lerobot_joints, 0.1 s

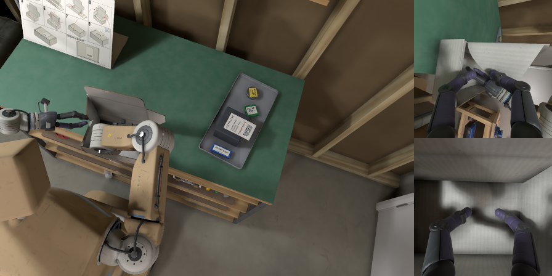R joints 99 -10 -121 98 -62 -22 -78, 400 -29 19, 43 5 -90, 11 -99 0, 43, tips 0 -29 146, 0 30 147. L joints 79 63 -115 132 6 -18 -113, 381 120 133, 51 -76 -41, 23 -34 91, 23, tips 0 19 146, 0 -20 147. Torso joints 490. Base. Camera 39 -371 1230, 37 3 -93, 32 -94 9
{"right_j1.pos": 99.2, "right_j2.pos": -9.7, "right_j3.pos": -120.9, "right_j4.pos": 98.3, "right_j5.pos": -62.0, "right_j6.pos": -21.9, "right_j7.pos": -78.5, "right_grip.pos": 34, "right_thumb_x.pos": 0.0, "right_thumb_y.pos": -29.5, "right_thumb_z.pos": 146.1, "right_index_x.pos": 0.0, "right_index_y.pos": 30.4, "right_index_z.pos": 146.5, "left_j1.pos": 78.8, "left_j2.pos": 62.8, "left_j3.pos": -115.1, "left_j4.pos": 132.1, "left_j5.pos": 6.3, "left_j6.pos": -18.2, "left_j7.pos": -113.3, "left_grip.pos": 18, "left_thumb_x.pos": 0.0, "left_thumb_y.pos": 19.1, "left_thumb_z.pos": 145.7, "left_index_x.pos": 0.0, "left_index_y.pos": -20.4, "left_index_z.pos": 146.7, "t1.pos": 490.2, "forward.pos": 0.0, "left.pos": 0.0, "turn_left.pos": 0.0}

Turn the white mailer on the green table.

{"right_j1.pos": 98.0, "right_j2.pos": -9.6, "right_j3.pos": -121.8, "right_j4.pos": 97.4, "right_j5.pos": -61.2, "right_j6.pos": -21.8, "right_j7.pos": -79.1, "right_grip.pos": 34, "right_thumb_x.pos": 0.0, "right_thumb_y.pos": -25.5, "right_thumb_z.pos": 145.9, "right_index_x.pos": 0.0, "right_index_y.pos": 34.5, "right_index_z.pos": 148.5, "left_j1.pos": 80.6, "left_j2.pos": 56.1, "left_j3.pos": -112.7, "left_j4.pos": 128.7, "left_j5.pos": 3.8, "left_j6.pos": -20.9, "left_j7.pos": -108.1, "left_grip.pos": 20, "left_thumb_x.pos": 0.0, "left_thumb_y.pos": 21.0, "left_thumb_z.pos": 146.1, "left_index_x.pos": 0.0, "left_index_y.pos": -20.6, "left_index_z.pos": 147.1, "t1.pos": 489.6, "forward.pos": -0.1, "left.pos": 0.1, "turn_left.pos": 0.0}
